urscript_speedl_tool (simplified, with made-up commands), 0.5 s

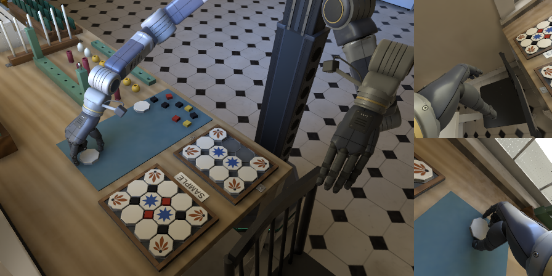R -330 726 665, 0 100 -1, -67 0 -74, 45, tips 15 6 125, 15 88 125, 6 44 74, -10 40 66, -21 39 60. L 291 510 459, 0 100 0, 56 0 83, 96, tips 15 12 123, 21 -106 124, 4 -106 125, -13 -107 122, -28 -104 102. Base. Camera 741, 3 69 72, 100 -4 0

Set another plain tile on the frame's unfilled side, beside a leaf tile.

right: speedl(in_tool([0.000, 0.000, 0.000, 0.00, 0.00, 0.00]), a=5)
right: rq_move(179)
right: set_thumb([0.000, 0.023, 0.000])
right: set_index([0.000, -0.019, 0.000])
right: set_middle([0.000, 0.000, 0.000])
right: set_ring([0.000, 0.000, 0.000])
right: set_little([0.000, 0.000, 0.000])
left: speedl(in_tool([0.000, 0.000, 0.000, 0.00, 0.00, 0.00]), a=5)
left: rq_move(0)
left: set_thumb([0.000, 0.000, 0.000])
left: set_index([0.000, 0.000, 0.000])
left: set_middle([0.000, 0.000, 0.000])
left: set_ring([0.000, 0.000, 0.000])
left: set_little([0.000, 0.000, 0.000])
set_base([0.000, 0.000, 0.000])
